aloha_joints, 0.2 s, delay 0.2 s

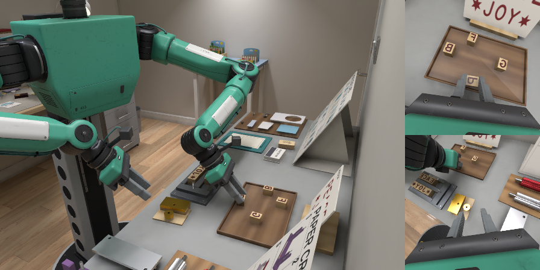R joints 96 56 -122 132 -138 36 49, 487 -143 124, 42 49 -77, 76 -65 0, 38. L joints 72 24 -101 101 -148 87 109, 622 91 32, 57 23 -79, 38 -93 0, 27. Torso joints 674. Base. Camera 1024 -542 562, -59 69 -41, 77 64 -3
[1.253, 0.417, -1.756, 1.757, -2.574, 1.513, 1.901, 0.24, 1.677, 0.982, -2.126, 2.304, -2.403, 0.625, 0.849, 0.34, 0.674, 0.000, 0.000, 0.000]

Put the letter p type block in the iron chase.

[1.335, 0.486, -1.758, 1.886, -2.533, 1.469, 1.791, 0.00, 1.680, 0.982, -2.126, 2.306, -2.401, 0.626, 0.849, 0.34, 0.673, 0.000, 0.000, 0.000]
